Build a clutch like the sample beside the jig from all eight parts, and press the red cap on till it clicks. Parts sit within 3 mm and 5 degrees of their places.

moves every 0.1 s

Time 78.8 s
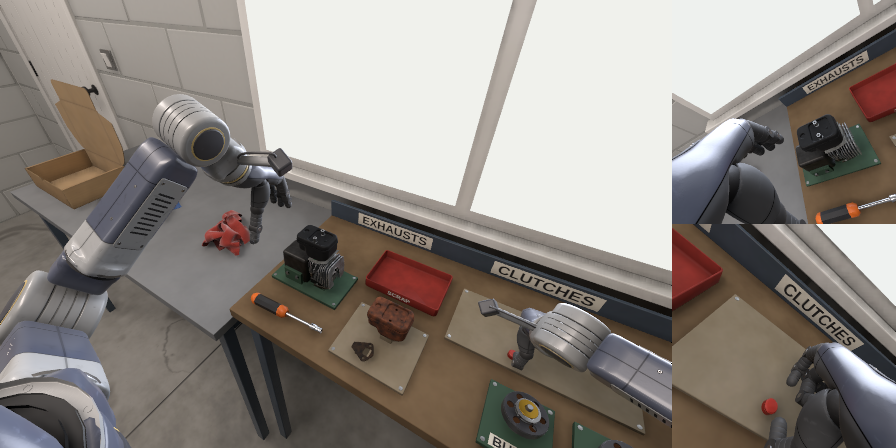C537 R592646337501600500554500584023t516521606i516573608m506543574r491540566l478539559e621579249 L470586368500600500466500406096t515512623i521394624m504394625r487393622l472396602e409583313

R499511499t500507499i501493498m500500499r500501499l501500499e498504502
R499514499t500502500i500498499m500500501r499500500l501500500e498505502
R500513499t501507498i501493498m500500498r500500499l500500499e498506501
R500510499t501499501i500501501m500500501r500500501l500500501
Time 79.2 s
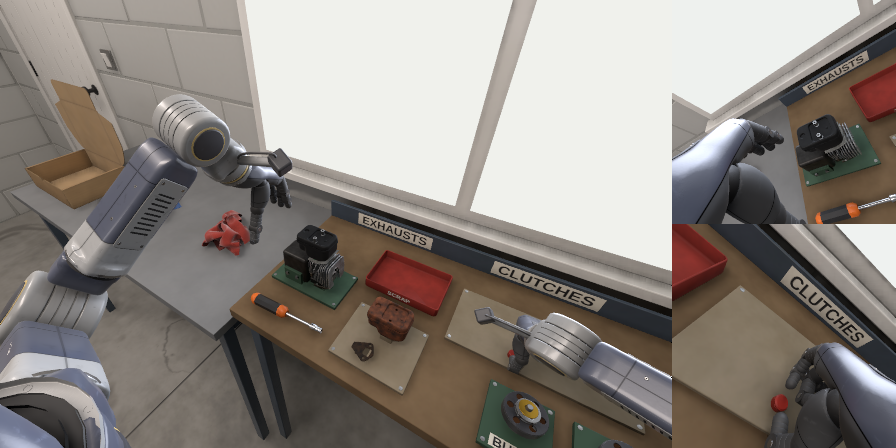C537 R592651337501600500554500584014t517526605i517567606m506543573r490540565l479539559e621582249 L470586368500600500466500406096t515512623i521394624m504394625r487393622l472396602e409583312

R500507499t500501500i500497500m500500499r500500499l500500499
Rt500497501i500503501m500500501r500500501l500500501
hold
hold
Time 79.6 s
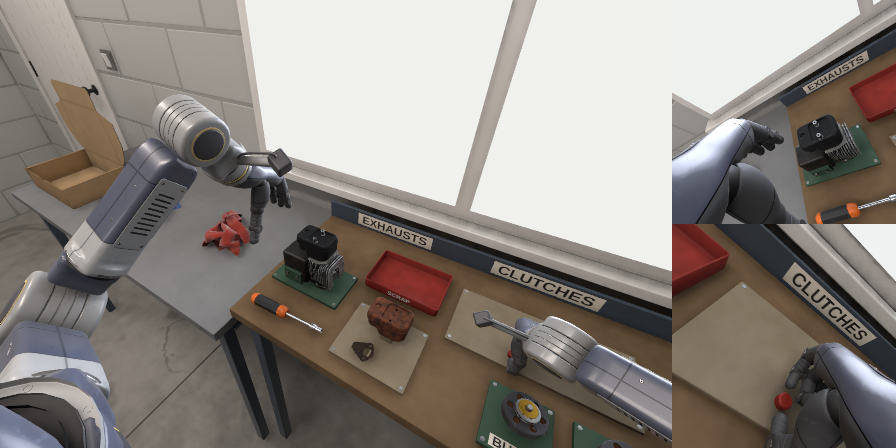C537 R592653337501600500554500584017t517524606i517569607m506543574r490540566l478539560e620583249 L470586368500600500466500406096t515512623i521394624m504394625r487393622l472396602e409583313

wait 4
R500499499t500505500i500496500
hold
Ri500495500
Ri500496501
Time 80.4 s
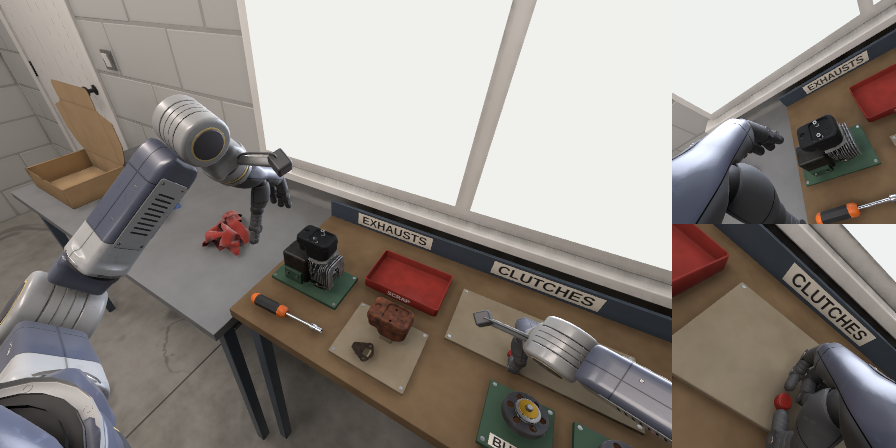C537 R592653337501600500554500584011t517528606i517566607m506543574r490540566l478539560e620583249 L470586368500600500466500406096t515512623i521394624m504394625r487393622l472396602e409583312

Rt500501500i500496500
Rt501502500i501495500
Rt501503500i501495500
Rt500503500i500495500
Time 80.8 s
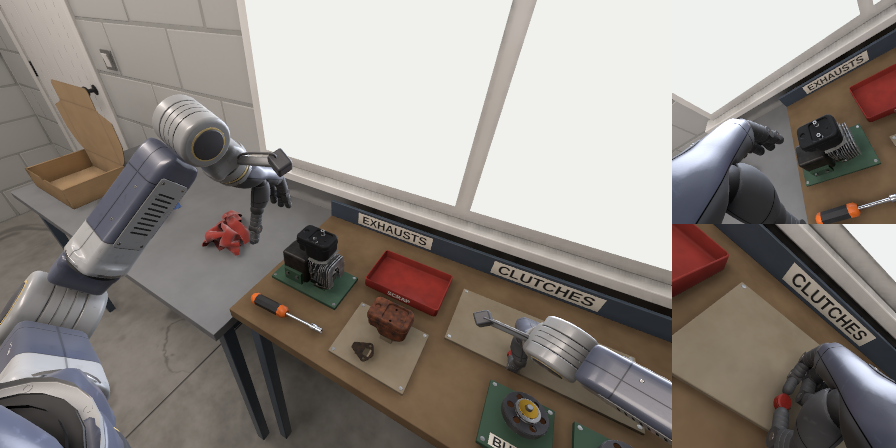C537 R592653337501600500554500584007t518531607i518561608m506543574r490540566l478539560e620583249 L470586368500600500466500406096t515512623i521394624m504394625r487393622l472396602e409583312

Rt500500499i500499499
Rt500502498i500498498m500500498r500500498l500500498
R500497499i501497498m500500497r500500497l501500497
R500492499t501504499i501496499m500500497
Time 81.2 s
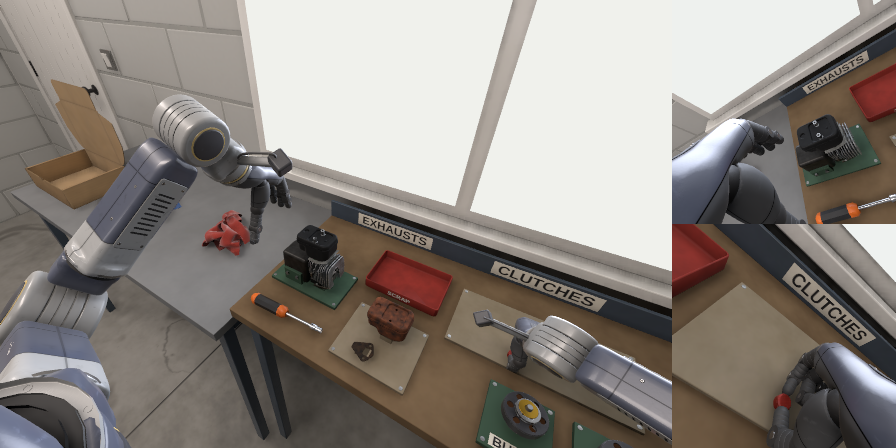C537 R592652337501600500554500584006t518531606i518560607m506543572r490540564l479539558e620583249 L470586368500600500466500406096t515512623i521394624m504394625r487393622l472396602e409583312

R500485498t500503499m500500497r500500497l501501497
R499478497m500500497r500500497
R497472492m500500497r500500497l500500498e505485497
R495469483m500500497r500500497l500500498e508481491
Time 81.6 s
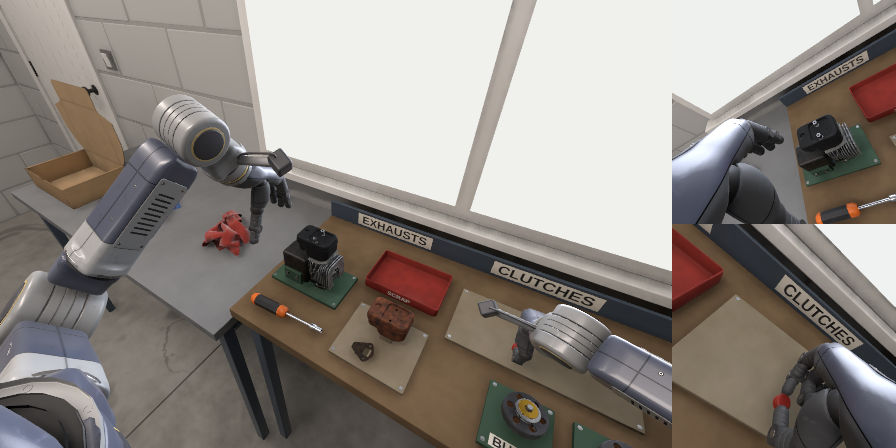C537 R592644335501600500554500584005t518532607i519560608m507544568r490540561l479540555e622578248 L470586368500600500466500406096t515512623i521394624m504394625r487393622l472396602e408583312

R491471473e508483487
R487476464i501495497m500500497r500501498l500501498e509488481
R485484459e507494480
R485491457e506498479
